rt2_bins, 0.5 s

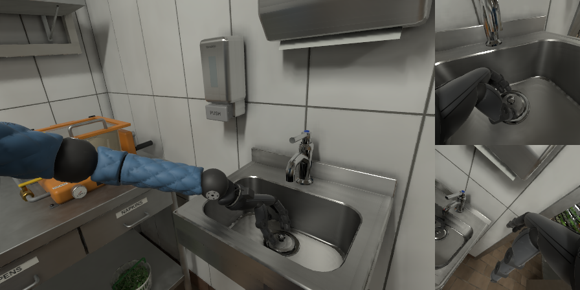R 564 -199 1252, 0 0 -100, 100 0 0, 96, tips 17 -13 122, 29 106 124, 6 107 125, -18 107 121. L 614 59 883, 1 -50 -87, -100 0 -2, 45, tips 17 -19 123, 26 -75 125, 6 -86 125, -13 -40 66. Camera 172 -172 1316, 68 64 -35, 66 -75 -8

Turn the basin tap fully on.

0 128 128 128 128 128 128 0 128 128 128 128 128 128 128 128 128 128 128 128 130 151 198 149 115 128 139 128 128 128 128 128 128 128 138 127 128 128 128
